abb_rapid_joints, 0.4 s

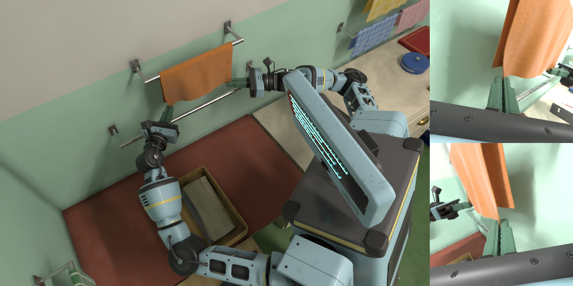R joints 81 63 -49 124 35 -27 47, 574 -200 400, 83 56 0, 56 -83 -1, 2. L joints 92 23 -48 72 -62 40 -50, 678 25 403, 36 -93 0, -93 -36 1, 2. Torso joints 444. Base. Camera 142 491 1220, 33 -45 -83, -83 -56 -3
T_ROB_R: MoveAbsJ [80.7,63.2,-48.5,123.6,35.0,-27.0,47.5], vmax, fine, tool0;
T_ROB_R: g_MoveTo 1.8;
T_ROB_L: MoveAbsJ [92.5,23.5,-48.3,72.3,-61.6,40.0,-50.4], vmax, fine, tool0;
T_ROB_L: g_MoveTo 1.6;
Set_torso [443.7];
Set_base [0.0,0.0,0.0];

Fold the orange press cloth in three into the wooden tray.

T_ROB_R: MoveAbsJ [83.9,64.9,-50.7,125.1,40.4,-26.8,45.1], vmax, fine, tool0;
T_ROB_R: g_MoveTo 0.0;
T_ROB_L: MoveAbsJ [92.1,26.8,-49.2,77.6,-62.7,38.1,-46.5], vmax, fine, tool0;
T_ROB_L: g_MoveTo 0.0;
